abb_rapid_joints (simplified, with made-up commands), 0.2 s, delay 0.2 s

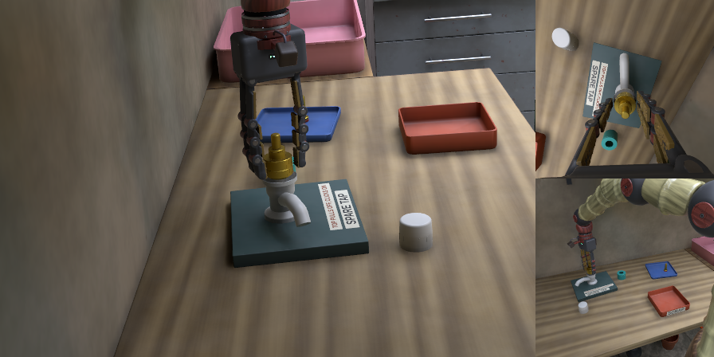R joints -35 59 14 47 0 59 88, 690 463 111, 0 1 -100, 81 59 1, 49. Torso joints 312. Camera 341 1535 559, 30 -87 -39, -95 -29 -9
MoveAbsJ [-34.9,58.5,14.2,47.4,0.4,59.0,88.5], v10, fine, tool0;
g_MoveTo 49.3;
Set_torso [312.1];

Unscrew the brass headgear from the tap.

MoveAbsJ [-34.8,58.3,14.3,47.6,0.5,58.7,141.9], v10, fine, tool0;
